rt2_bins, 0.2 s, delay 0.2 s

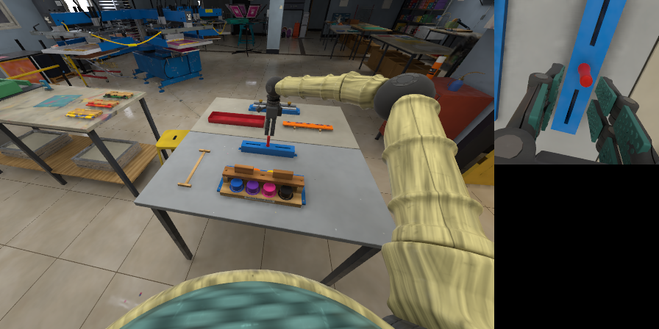R 938 -195 167, -1 1 -100, 97 -26 -1, 40. Base. Head -4 43. Camera 134 -7 680, 72 -6 -69, -8 -100 0

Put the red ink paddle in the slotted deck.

0 128 128 128 128 128 128 165 128 128 128 128 128
